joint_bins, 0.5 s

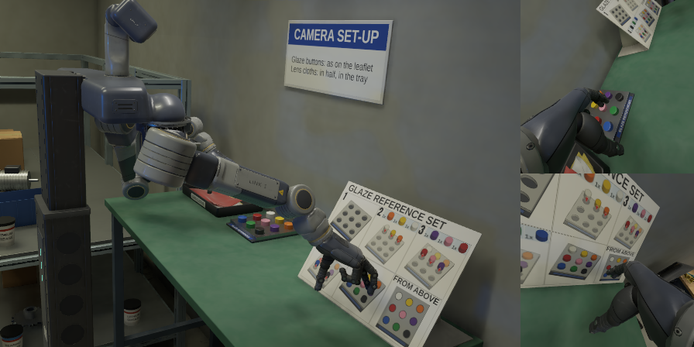R joints 106 96 -111 100 65 -33 46, 379 -563 107, 8 0 -100, 82 -57 7, 96, tips 15 -10 123, 23 103 125, 7 105 125, -10 40 66, -22 39 59. L joints 45 33 -60 124 43 -92 -1, 402 77 141, 4 -7 -100, -72 69 -8, 86, tips 15 4 124, 24 -98 126, 7 -97 126, -10 -40 66, -21 -39 60. Torso joints 606. Base. Camera -327 -1313 627, 51 82 -26, 86 -51 6

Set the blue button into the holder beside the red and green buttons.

128 128 128 128 128 128 128 255 128 126 129 128 129 128 128 129 128 128 128 128 128 128 128 129 123 125 142 124 120 135 254 128 129 128 128 126 128 128 126 128 128 128 128 128 128 128 128 128 128 128
